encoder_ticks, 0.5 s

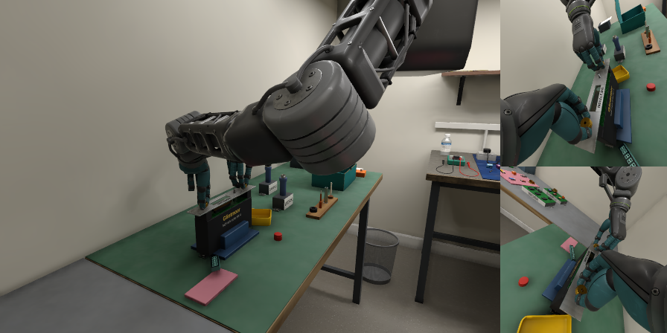R joints 30 36 -63 105 56 -53 -22, 406 -27 155, 0 0 -100, 25 97 0, 14, tips 15 31 124, 24 60 125, 5 59 125, -10 42 56. L joints 22 45 -46 102 67 -53 -34, 456 154 154, -1 0 -100, -39 92 1, 14, tips 15 -31 124, 24 -61 125, 6 -60 125, -10 -42 56. Torso joints 624. Base. Camera 125 817 432, 28 -93 -24, -96 -29 -1
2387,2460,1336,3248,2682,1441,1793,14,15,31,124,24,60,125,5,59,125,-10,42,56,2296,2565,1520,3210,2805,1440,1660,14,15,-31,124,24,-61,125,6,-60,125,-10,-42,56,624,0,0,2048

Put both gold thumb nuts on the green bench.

2565,2333,1244,3005,3048,1150,1082,0,16,50,117,22,52,122,5,49,120,-10,43,56,2095,2434,1649,3352,2174,1318,2418,1,18,-52,117,22,-51,122,6,-52,122,-10,-42,56,623,0,0,2048
